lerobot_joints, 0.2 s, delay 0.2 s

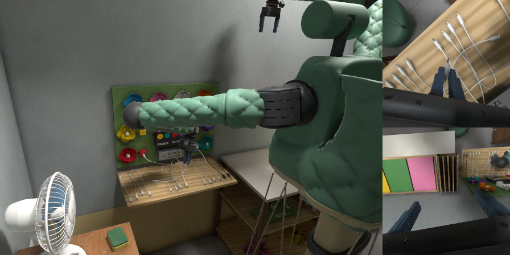R joints -19 135 40 101 -46 93 -144, 659 -338 883, 0 0 -100, 0 100 0, 110. L joints 75 37 -107 100 73 -78 5, 696 159 129, -9 17 -98, 89 45 -1, 10. Torso joints 901. Base. Camera -402 910 906, 76 -53 -38, -56 -83 5
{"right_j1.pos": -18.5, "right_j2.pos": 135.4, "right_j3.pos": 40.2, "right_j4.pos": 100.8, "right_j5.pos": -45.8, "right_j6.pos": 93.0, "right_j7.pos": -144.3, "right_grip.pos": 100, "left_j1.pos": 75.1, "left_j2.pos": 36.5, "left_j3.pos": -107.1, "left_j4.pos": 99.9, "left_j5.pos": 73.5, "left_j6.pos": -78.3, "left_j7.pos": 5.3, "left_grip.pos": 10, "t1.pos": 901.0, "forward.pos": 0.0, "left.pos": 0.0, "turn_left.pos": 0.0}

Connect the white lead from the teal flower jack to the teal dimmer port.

{"right_j1.pos": -18.5, "right_j2.pos": 135.4, "right_j3.pos": 40.2, "right_j4.pos": 100.8, "right_j5.pos": -45.9, "right_j6.pos": 93.0, "right_j7.pos": -144.3, "right_grip.pos": 100, "left_j1.pos": 80.5, "left_j2.pos": 39.1, "left_j3.pos": -108.7, "left_j4.pos": 102.8, "left_j5.pos": 72.7, "left_j6.pos": -73.3, "left_j7.pos": -29.4, "left_grip.pos": 0, "t1.pos": 901.2, "forward.pos": 0.0, "left.pos": 0.0, "turn_left.pos": 0.0}
